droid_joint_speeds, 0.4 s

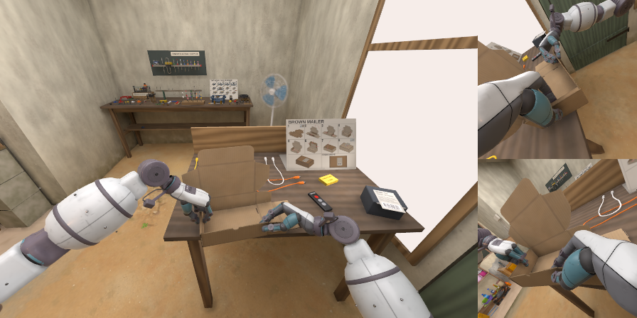R joints 34 27 -7 110 82 -60 26, 639 -97 877, -18 91 -38, 98 19 -3, 0, tips 21 44 153, 29 62 154, 5 62 154. L joints 70 46 -44 106 84 -75 -36, 662 151 874, 0 0 -100, -18 98 0, 0, tips 23 -54 151, 24 -78 152, 9 -56 78. Torso joints 436. Base. Head 0 31. Camera 226 0 1412, 85 0 -52, 0 -100 0

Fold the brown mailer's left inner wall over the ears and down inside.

[0.00, 0.00, 0.00, 0.00, 0.00, 0.00, 0.00, 1.00, 0.000, 0.000, 0.000, 0.000, 0.000, 0.000, 0.000, 0.000, 0.000, -0.03, 0.00, -0.01, -0.03, -0.01, 0.03, -0.04, 1.00, -0.001, 0.022, 0.012, -0.007, -0.025, 0.009, 0.000, 0.000, 0.000, 0.000, 0.000, 0.000, 0.000, 0.00, 0.00]
